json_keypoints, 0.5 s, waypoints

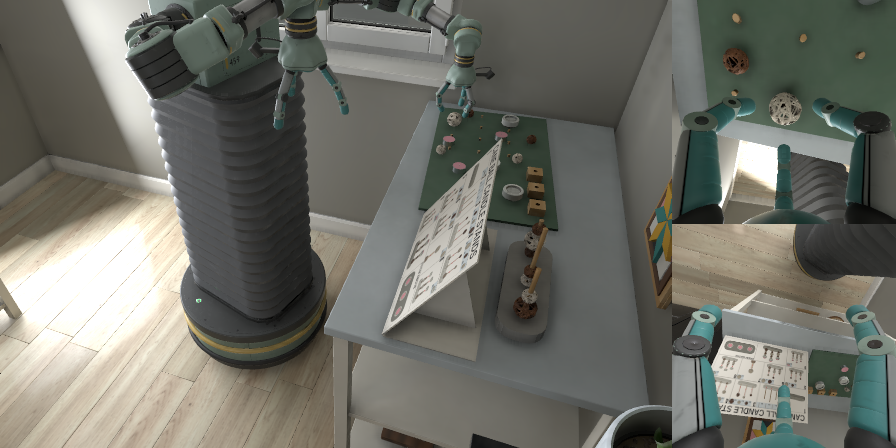R 424 -157 371, 0 0 -100, 0 100 0, 142, tips 0 -82 147, 71 41 147, -71 41 147. L 463 573 73, 0 0 -100, 90 -43 0, 73, tips 0 45 146, 39 -22 147, -39 -22 147. Base. Camera 1034 -889 857, -45 62 -65, 81 59 0
{"right": {"points": [424.2, -157.4, 491.0, 424.0, -238.5, 371.0, 423.9, -76.4, 371.0], "thumb": [0.0, -81.8, 146.7], "index": [70.7, 40.8, 146.7], "middle": [-70.7, 40.8, 146.7]}, "left": {"points": [463.1, 573.5, 192.6, 505.3, 553.3, 72.7, 420.8, 593.2, 72.6], "thumb": [0.0, 45.0, 146.5], "index": [38.8, -22.1, 146.5], "middle": [-38.6, -22.3, 146.6]}, "base": [0.0, 0.0, 0.000]}

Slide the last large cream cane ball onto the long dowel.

{"right": {"points": [424.5, -157.4, 490.8, 424.4, -238.4, 370.8, 424.3, -76.3, 370.9]}, "left": {"points": [465.8, 573.1, 160.6, 503.2, 555.7, 40.7, 428.5, 589.9, 40.6], "thumb": [0.0, 38.3, 146.5], "index": [33.4, -19.4, 146.5], "middle": [-33.3, -18.6, 146.7]}, "base": [-0.6, -0.1, 0.001]}
